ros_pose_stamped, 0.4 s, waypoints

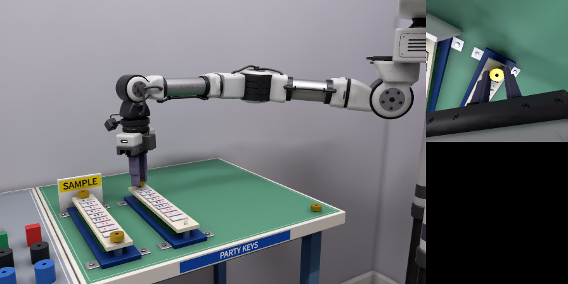R 791 383 877, -3 1 -100, 9 -100 -1, 24. Base. Camera 239 1177 1186, 39 -89 -22, -92 -40 -1
pose: {position: {x: 0.7907, y: 0.3830, z: 0.8772}, orientation: {x: -0.999, y: -0.044, z: 0.014, w: 0.005}}
gripper: {position: 0.0242}
base: {forward: 0.0000, left: 0.0000, turn_left: 0.000}

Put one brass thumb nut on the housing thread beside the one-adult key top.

pose: {position: {x: 0.7915, y: 0.3827, z: 0.8740}, orientation: {x: -0.906, y: 0.424, z: 0.014, w: -0.007}}
gripper: {position: 0.0143}
base: {forward: 0.0000, left: -0.0002, turn_left: 0.000}
